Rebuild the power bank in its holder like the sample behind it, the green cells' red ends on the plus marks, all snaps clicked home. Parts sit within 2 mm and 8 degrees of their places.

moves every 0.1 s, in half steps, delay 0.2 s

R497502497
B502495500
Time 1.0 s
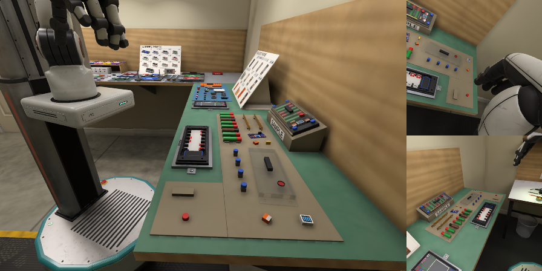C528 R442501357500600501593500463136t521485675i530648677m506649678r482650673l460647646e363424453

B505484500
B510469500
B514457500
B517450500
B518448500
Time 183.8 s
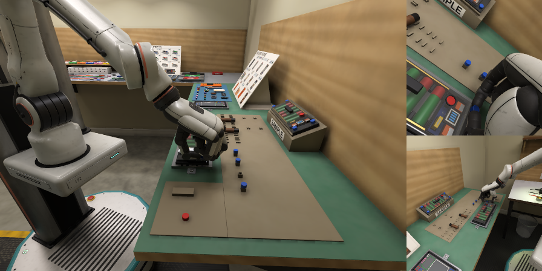C528 R500578358500600501600500499000t524552651i527579652m509564589r486561580l469559572e385466388

R497538503
R495538507
hold
R494536505
R494528502
R496520501
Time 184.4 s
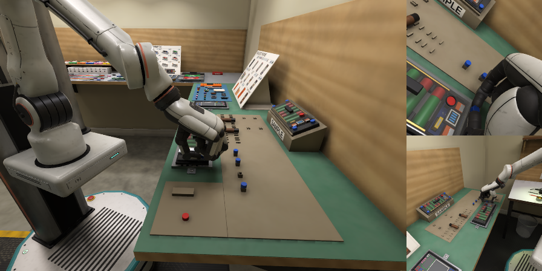C528 R501578359501600501600499499000t524552651i527579652m509564589r486561580l469559572e385466388

R497512500
R499508498
R499508498
hold
hold
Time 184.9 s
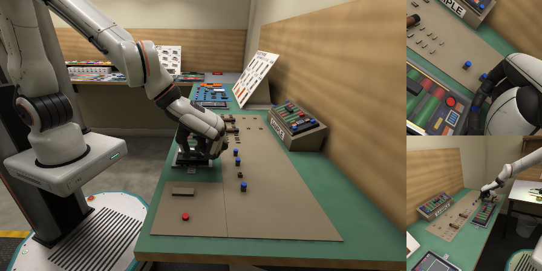C528 R501578359499600501600501499000t524552652i526579654m509564589r486561580l469559572e385466388

R497518497
R496524498
R496530498
R494536499
R493542498
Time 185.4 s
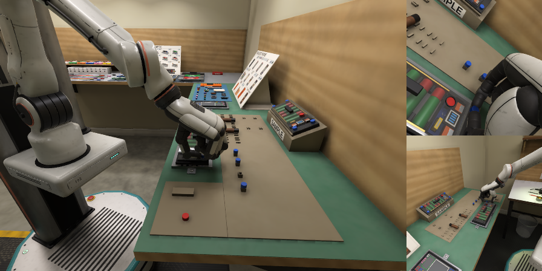C528 R501578359500600501600500499000t524552652i527579654m509564589r486561580l469559572e385466388

R492546499
R492546499
hold
R490546503
R488546505
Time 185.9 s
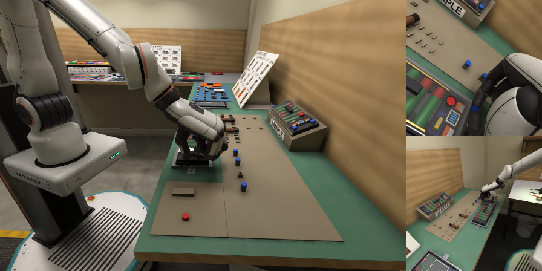C528 R501578358501600501600499499000t524552650i527579652m509564589r486561580l469559572e385466388

R488546505
hold
R489546499
R489546496
R489546496
R489546496
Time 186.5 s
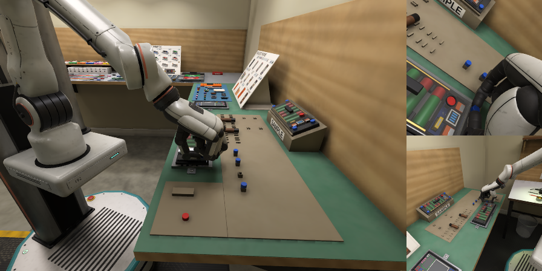C528 R500578359501600501600499499000t524552650i527579652m509564589r486561580l469559572e385466388

R493546495
R497546497
hold
hold
R494544502
R495544507
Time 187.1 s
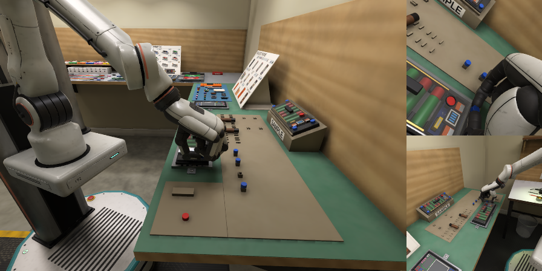C528 R501578358501600501600499499000t524552650i527579652m509564589r486561580l469559572e385466388

hold
R494542505
R494534502
R496524501
R497516500
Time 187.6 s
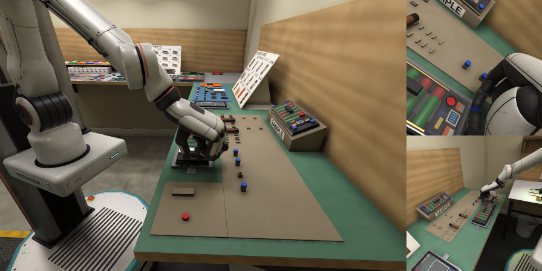C528 R501578359501600501600499499000t524552650i527579652m509564589r486561580l469559572e385466388

R497508500
hold
R499510498
hold
hold
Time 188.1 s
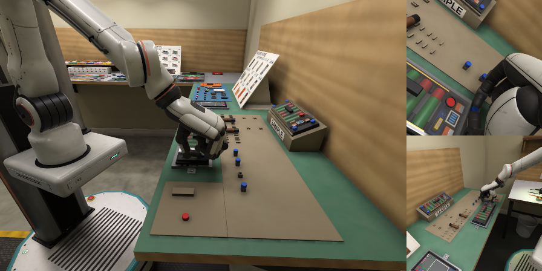C528 R501577359499600501600501499000t524552652i526580655m509564589r486561580l469559572e385466388

R499508498i504477487
R499502498
R499498498
R500496497
hold
hold
